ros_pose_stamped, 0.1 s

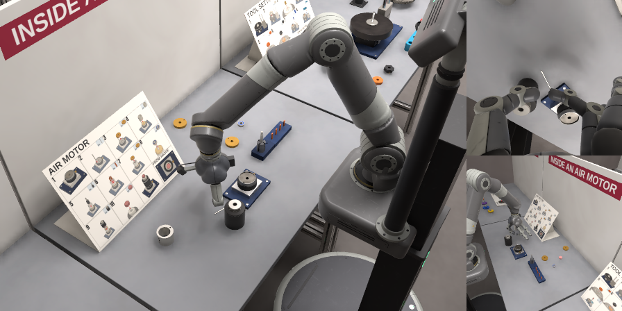R 442 265 84, -6 -5 -100, 69 -72 0, 14, tips 0 -20 158, 30 124 157, 0 17 160, -30 122 160. Base. Camera -190 1100 1311, 40 -58 -71, -82 -57 1
pose: {position: {x: 0.4422, y: 0.2652, z: 0.0839}, orientation: {x: 0.927, y: 0.373, z: -0.036, w: 0.015}}
gripper: {position: 0.0138}
thumb: {thumb_x: 0.0000, thumb_y: -0.0199, thumb_z: 0.1579}
index: {index_x: 0.0303, index_y: 0.1244, index_z: 0.1570}
middle: {middle_x: 0.0000, middle_y: 0.0173, middle_z: 0.1598}
ring: {ring_x: -0.0303, ring_y: 0.1218, ring_z: 0.1597}
base: {forward: 0.0000, left: 0.0000, turn_left: 0.000}

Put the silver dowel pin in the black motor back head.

pose: {position: {x: 0.4423, y: 0.2654, z: 0.0607}, orientation: {x: 0.929, y: 0.369, z: -0.032, w: 0.013}}
gripper: {position: 0.0136}
thumb: {thumb_x: 0.0000, thumb_y: -0.0191, thumb_z: 0.1576}
index: {index_x: 0.0303, index_y: 0.1246, index_z: 0.1569}
middle: {middle_x: 0.0000, middle_y: 0.0171, middle_z: 0.1601}
ring: {ring_x: -0.0303, ring_y: 0.1258, ring_z: 0.1557}
